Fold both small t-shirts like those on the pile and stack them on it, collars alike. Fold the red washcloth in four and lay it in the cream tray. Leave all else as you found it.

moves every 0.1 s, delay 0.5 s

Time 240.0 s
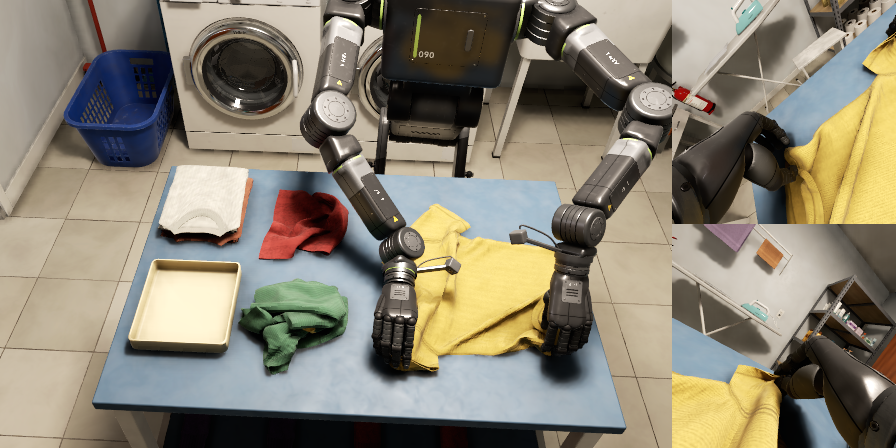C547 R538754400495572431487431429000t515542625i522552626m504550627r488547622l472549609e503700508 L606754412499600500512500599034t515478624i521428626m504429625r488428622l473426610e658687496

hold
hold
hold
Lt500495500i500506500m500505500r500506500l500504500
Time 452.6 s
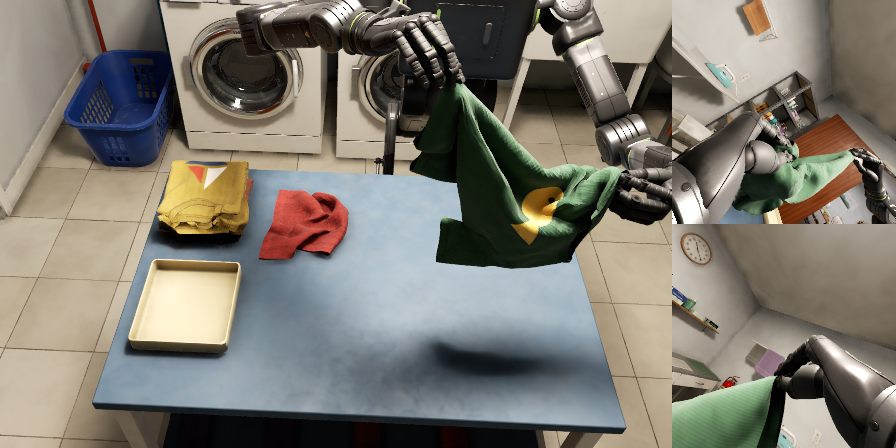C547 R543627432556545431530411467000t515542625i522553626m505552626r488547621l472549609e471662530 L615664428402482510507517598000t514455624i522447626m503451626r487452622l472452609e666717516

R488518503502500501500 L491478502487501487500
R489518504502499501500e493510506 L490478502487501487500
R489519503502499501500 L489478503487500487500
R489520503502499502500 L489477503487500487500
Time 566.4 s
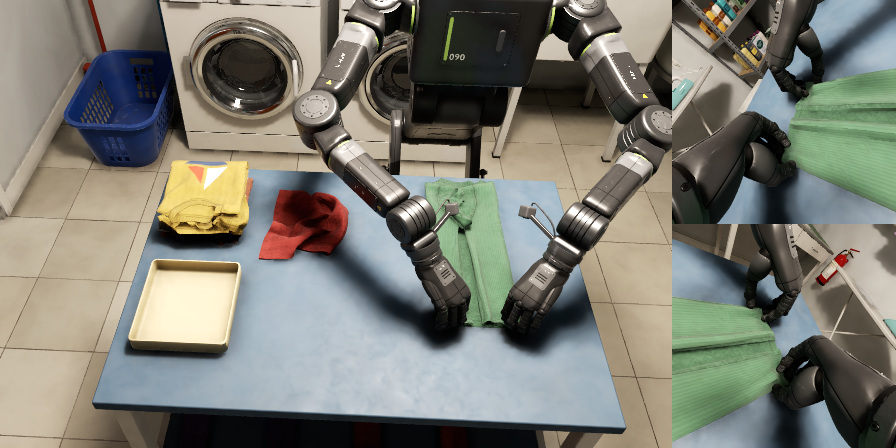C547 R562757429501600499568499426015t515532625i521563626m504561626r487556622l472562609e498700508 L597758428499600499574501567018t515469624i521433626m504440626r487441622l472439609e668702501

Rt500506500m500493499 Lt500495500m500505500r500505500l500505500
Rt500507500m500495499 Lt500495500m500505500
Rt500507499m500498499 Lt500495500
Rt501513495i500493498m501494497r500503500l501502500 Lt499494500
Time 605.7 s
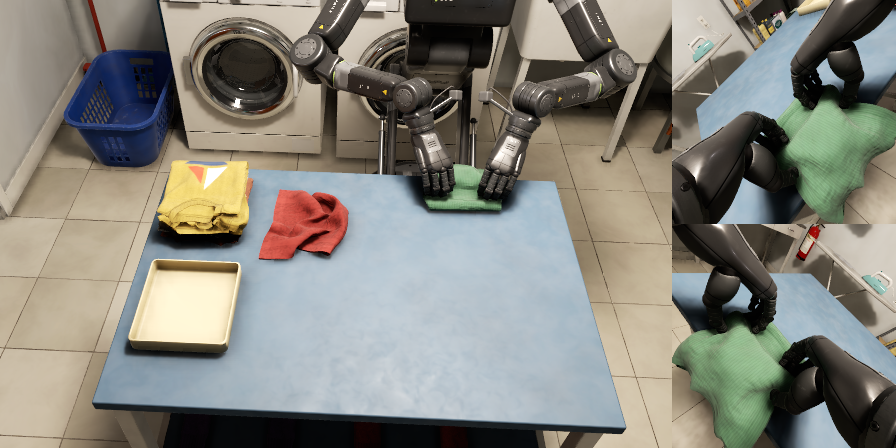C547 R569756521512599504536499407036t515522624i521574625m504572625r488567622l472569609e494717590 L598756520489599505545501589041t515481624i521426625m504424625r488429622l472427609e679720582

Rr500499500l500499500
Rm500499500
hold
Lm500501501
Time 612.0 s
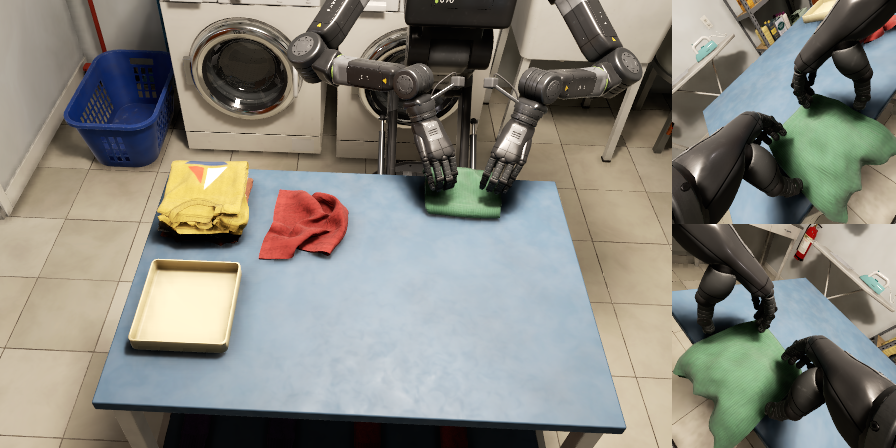C547 R569746519513599505535500406071t515504624i521590626m504589625r488590622l472592608e493713588 L598746518488599506544500590071t515496624i521410626m504410625r487410622l473408608e679716579

R499491512491502500500i500510498m500512500r500509500l499510495 L502491512490498501500l500493496
R498491515488503499500m500506500r500506500 L503491514488497502500i500495499l500493496
R498490517486504499500 L502490517486496503500
R499491519485504498500 L503491519485496503500
R499492519484504498500 L503492519485496504500l499497498
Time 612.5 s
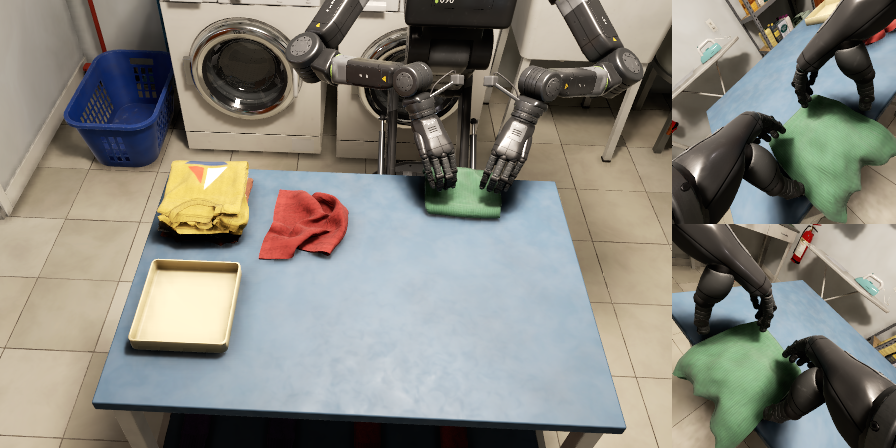C547 R569744521514599500534495406093t515493624i521601625m504600625r488601622l473599605e491714590 L598744520487599501542505591093t515507624i521399625m504399625r488399622l472402606e681717581

R499494520484503497500 L503495519485497504500
R499496520484503497500 L502496519485497504500
R499499520485503497500e493514524 L502499520485497504500e509515524
R499501520485504497500 L502501520485497504500e508516526
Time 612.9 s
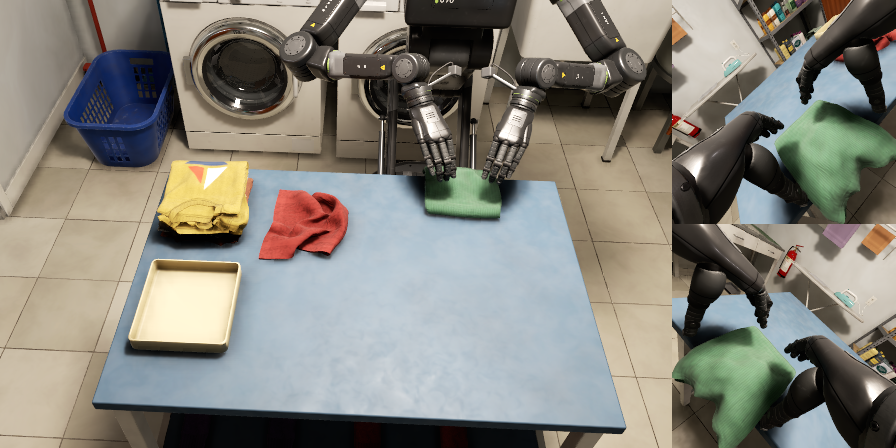C547 R568741526515597482529478407096t515488623i521606624m504606625r488607622l472604602e487717596 L599741525484597483537522590096t515512623i521395624m504394625r487393622l473398603e686720587

R499503520485503497500 L503503521485497504500e507518530
R499505521484503497500 L503504521484497504500e505520533
R499506521484503497500 L502506521484497505500e505519535
R499507521484503496500 L502508521484497505500
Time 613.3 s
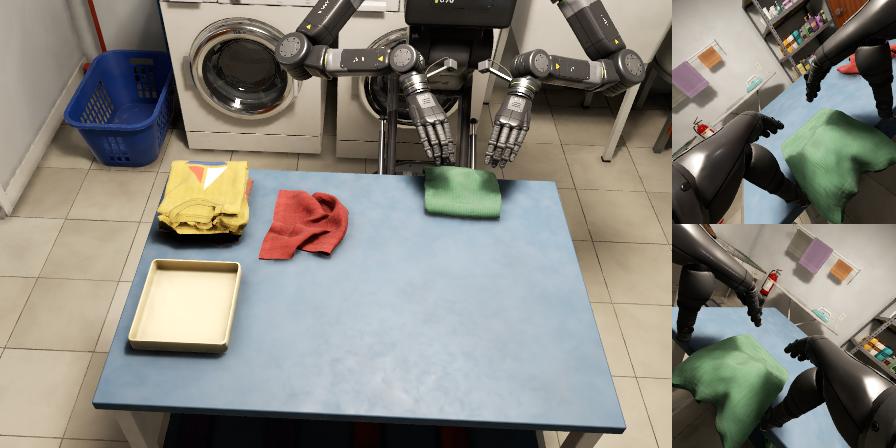C547 R568739533517590461524458413096t515488623i521606624m504606625r488607622l472604602e483723605 L600739531480591463531542585096t515512623i521395624m504394625r487393622l473399604e690726596

R499509520485502496500 L502509521485498505500
R499511520485502497500 L502511521485498505500
R499513520484502497500 L502513520485498505500
R500515520484502497500e505513536 L501515520484498504500
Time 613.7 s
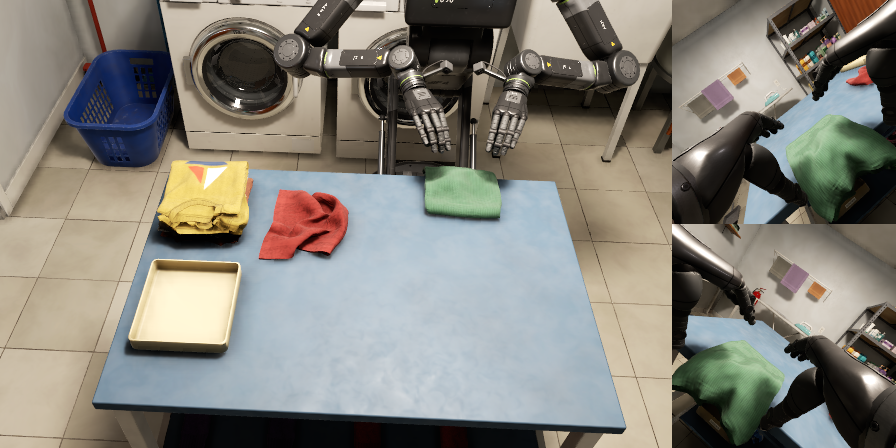C547 R567741541519578440517437424096t515488623i521606624m504606625r488607622l472604602e482730618 L601741539476578442524563574096t515512623i521395624m504394625r487393622l473399604e693734608

R500518520484502497500e507511531 L501518519484498503500
R501522519485502498500 L501522518485498503500
R501525517486502498500 L501525516487498503500
R501525514488501499500 L500526514488499503500
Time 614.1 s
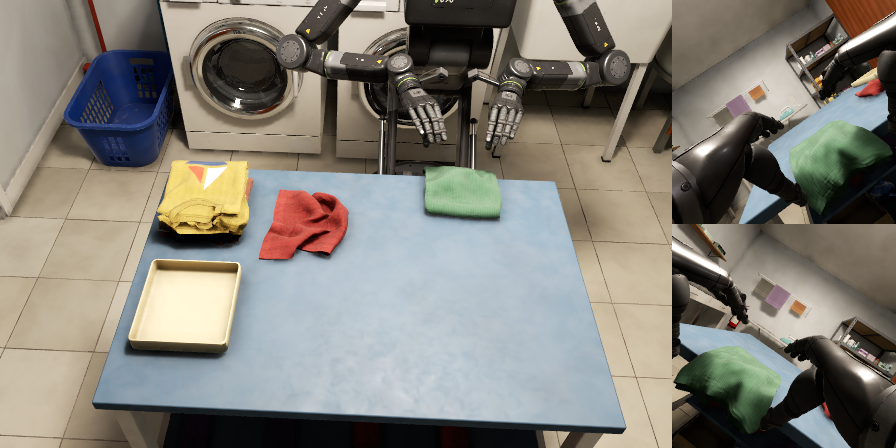C547 R567744547520565427513424436096t515488623i521606624m504606625r488607622l472604602e483737633 L602744546473565429518576563096t515512623i521395624m504394625r487393622l473399604e693740623

R501524510491501499500 L500523511491500502500
R501521507493500499500 L500520508493500502500
R501516504495500499500 L500515504496500501500
R500511502 L500512502497500500500
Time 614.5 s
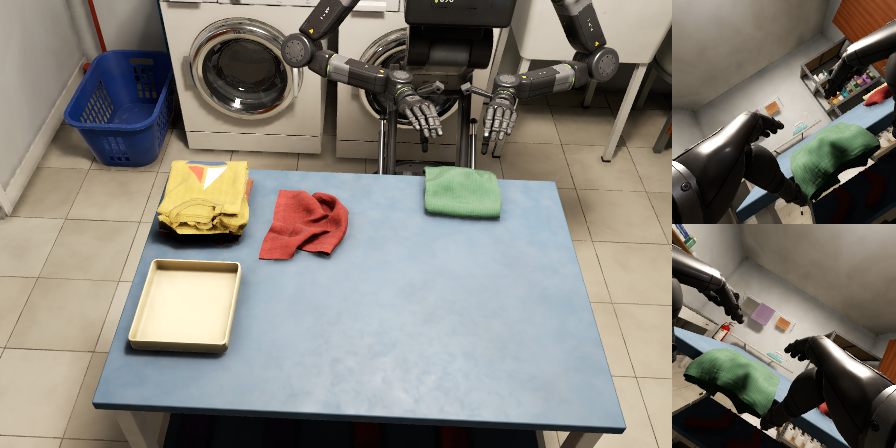C547 R567753556520547414508412454096t515488623i521606624m504606625r488607622l472604602e486741643 L602753554473547416512588545096t515512623i521395624m504394625r487393622l473399604e691744635

R500506500 L500506500
hold
L500500499
hold
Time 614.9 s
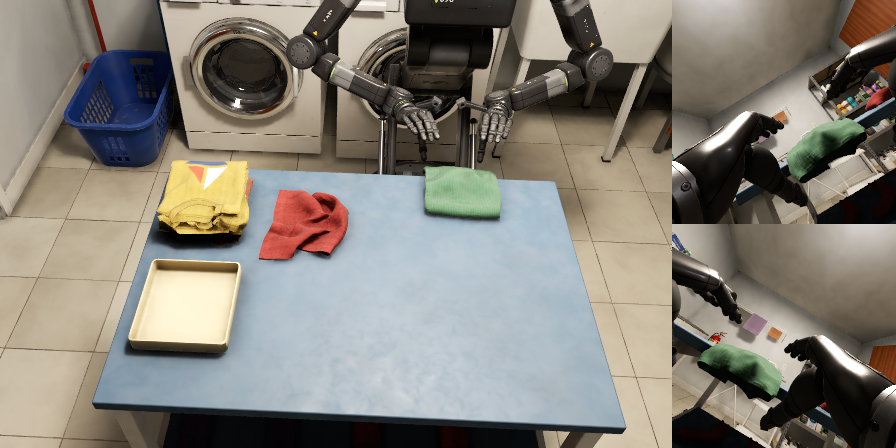C547 R568760558520539410507408462096t515488623i521606624m504606625r488607622l472604602e488743645 L602760557472539412510592538096t515512623i521395624m504394625r487393622l473399604e689745637

hold
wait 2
R499500498 L500500497
R499500497
hold
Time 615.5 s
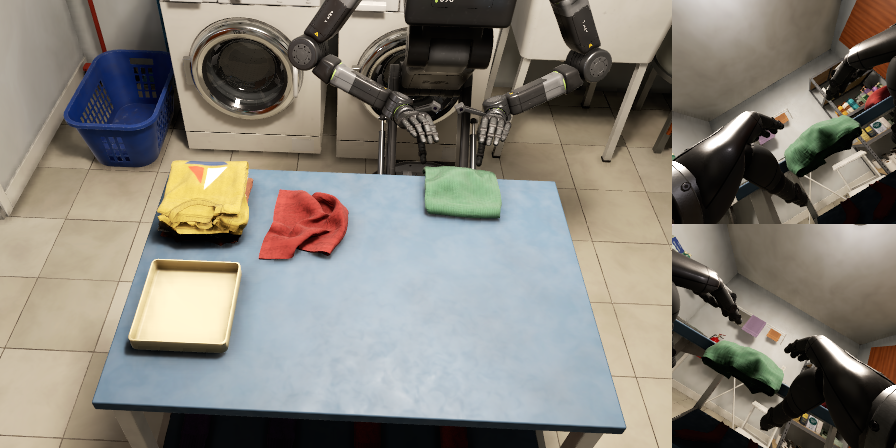C547 R568761559520538410507408462096t515488623i521606624m504606625r488607622l472604602e489743645 L602761557472538412511593536096t515512623i521395624m504394625r487393622l473399604e689745637

hold
hold
hold
hold
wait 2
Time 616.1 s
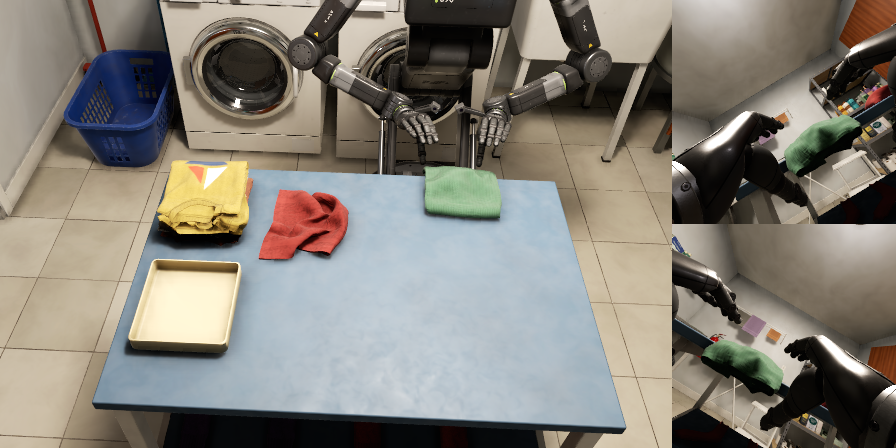C547 R568761558520538410507408462096t515488623i521606624m504606625r488607622l472604602e489743645 L602761557472538412511592536096t515512623i521395624m504394625r487393622l473399604e689746637

hold
hold
hold
L501500499
hold
hold
L500500499
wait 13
R500501497498500500500 L500501497499500500500
R501502494497500500500 L500502494498500501500
R501503490495500500500 L499503490496499501500
R500503487494500500500 L499503487494500500500
R500504484493500501500 L499504484493500500500
R501504481493500501500 L500504481492500500500
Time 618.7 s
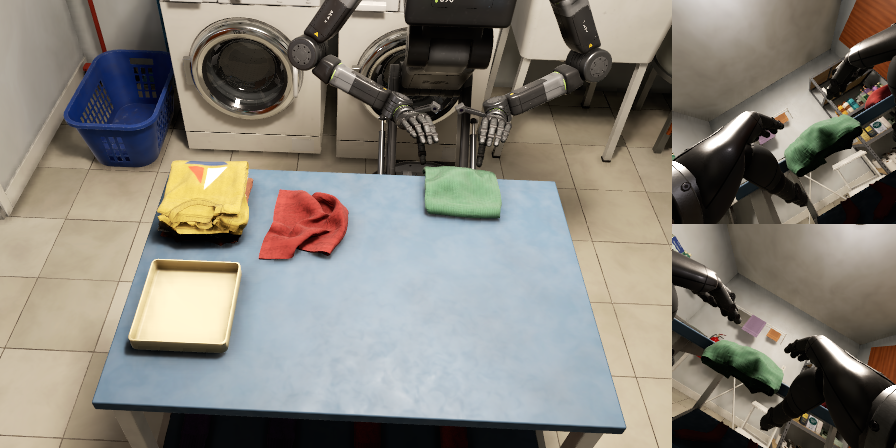C547 R567762558520538410507407463096t515488623i521606624m504606625r488607622l472604602e489743645 L602762556472538412511593536096t515512623i521395624m504394625r487393622l473399604e689745637

R501504480493500500500 L499503480492500501500
R500502480493500500500 L499502480493500500500
R500501480494500500500 L499501480494500500500
R500500480495500500500 L498501479495500500500
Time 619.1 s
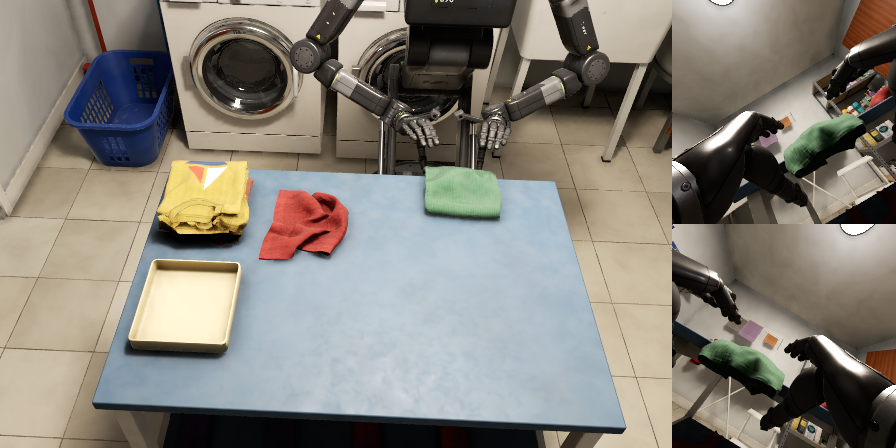C547 R568763553520530407508404471096t515488623i521606624m504606625r488607622l472604602e491745641 L602763551472530409510595528096t515512623i521395624m504394625r487393622l473399604e686747633

R500500480496500500500 L499501480496500500500
R499500480496500501500 L499500480497500500500
R500500482 L499499482497500500500
R500499485498500500500 L499499485
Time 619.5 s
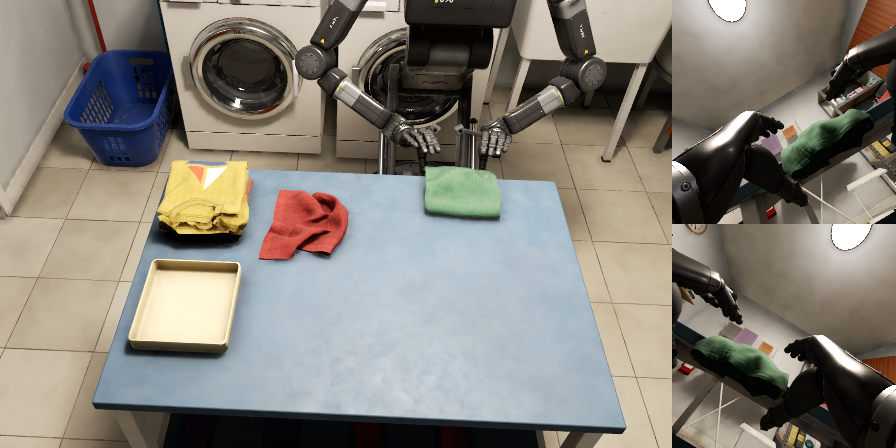C547 R568763545520521404508402480096t515488623i521606624m504606625r488607622l472604602e495746635 L602763543472521406510598519096t515512623i521395624m504394625r487393622l473399604e682748627

R500499489 L499499489
R500499492499501500500 L499500492
R500499495
L500499498499500500500
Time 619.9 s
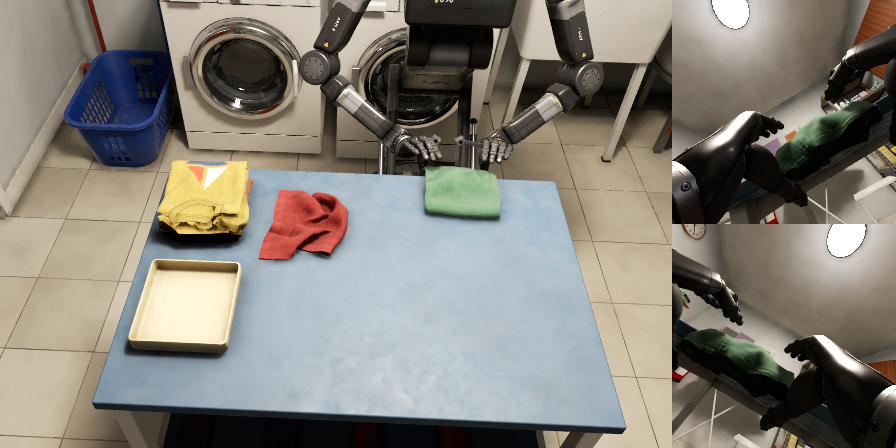C547 R568763538520517403508402485096t515488623i521606624m504606625r488607622l472604602e498747629 L601763537471517406509598515096t515512623i521395624m504394625r487393622l473399604e679748622

hold
hold
hold
hold
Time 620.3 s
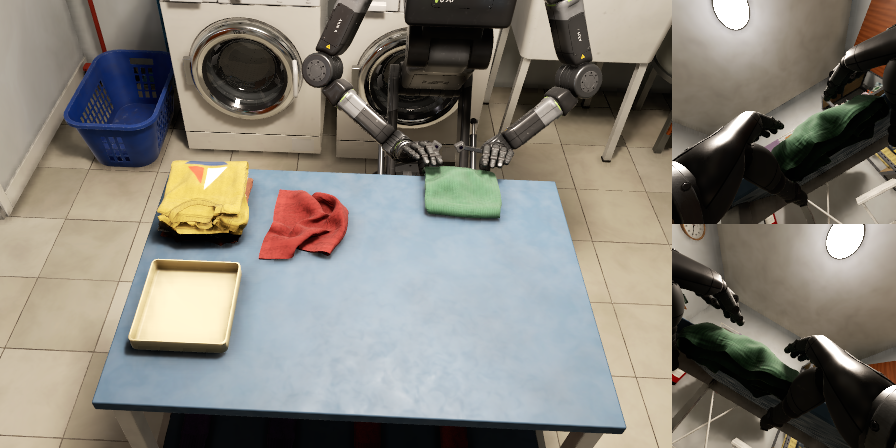C547 R568763535520515403508401486096t515488623i521606624m504606625r488607622l472604602e500747627 L601763533471516406509599514096t515512623i521395624m504394625r487393622l473399604e677748620

R500500501
L500500501
hold
R500499501
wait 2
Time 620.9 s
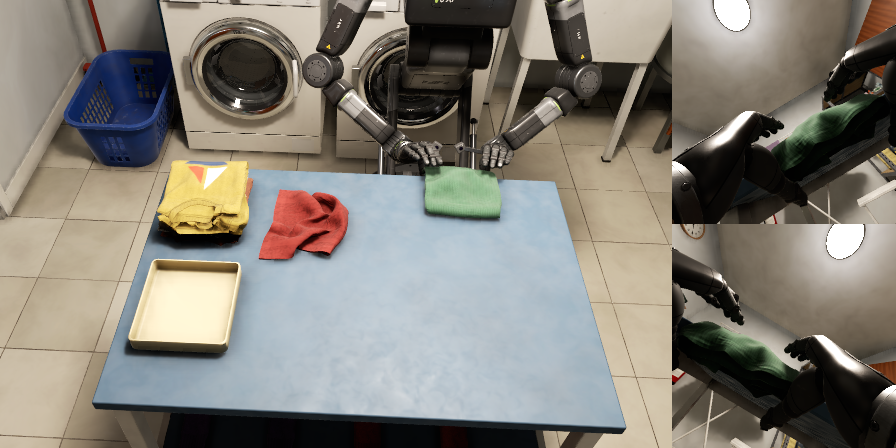C547 R568763535519516403508401486096t515488623i521606624m504606625r488607622l472604602e500747627 L601763533471515405509599513096t515512623i521395624m504394625r487393622l473399604e677748619

hold
hold
hold
hold
